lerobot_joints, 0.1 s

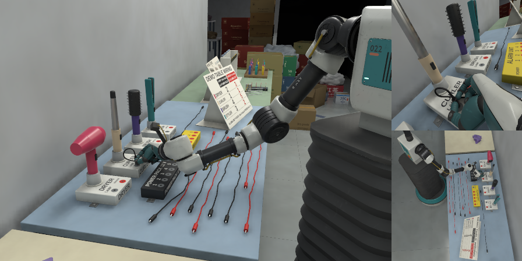R joints 13 26 55 -43 -48 157, 489 -606 851, 73 -34 -59, -41 -91 2, 1, tips 21 35 107, 19 57 108, 7 45 63, -10 43 56, -22 42 51. Torso joints 415. Base. Camera 784 492 1379, -42 -84 -34, -90 44 0
{"j1.pos": 13.0, "j2.pos": 25.9, "j3.pos": 54.7, "j4.pos": -43.3, "j5.pos": -48.4, "j6.pos": 157.1, "grip.pos": 1, "thumb_x.pos": 21.0, "thumb_y.pos": 34.7, "thumb_z.pos": 106.6, "index_x.pos": 18.7, "index_y.pos": 56.9, "index_z.pos": 108.3, "middle_x.pos": 6.6, "middle_y.pos": 44.7, "middle_z.pos": 62.9, "ring_x.pos": -10.4, "ring_y.pos": 43.4, "ring_z.pos": 56.2, "little_x.pos": -21.9, "little_y.pos": 41.6, "little_z.pos": 50.6, "t1.pos": 414.7, "forward.pos": 0.0, "left.pos": 0.0, "turn_left.pos": 0.0}

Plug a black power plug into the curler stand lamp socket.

{"j1.pos": 13.1, "j2.pos": 25.6, "j3.pos": 53.9, "j4.pos": -43.4, "j5.pos": -48.0, "j6.pos": 157.4, "grip.pos": 0, "thumb_x.pos": 20.3, "thumb_y.pos": 53.1, "thumb_z.pos": 95.1, "index_x.pos": 22.4, "index_y.pos": 39.3, "index_z.pos": 96.4, "middle_x.pos": 6.6, "middle_y.pos": 44.5, "middle_z.pos": 63.0, "ring_x.pos": -10.6, "ring_y.pos": 43.0, "ring_z.pos": 56.0, "little_x.pos": -21.4, "little_y.pos": 41.6, "little_z.pos": 50.5, "t1.pos": 414.4, "forward.pos": 0.1, "left.pos": 0.2, "turn_left.pos": 0.0}
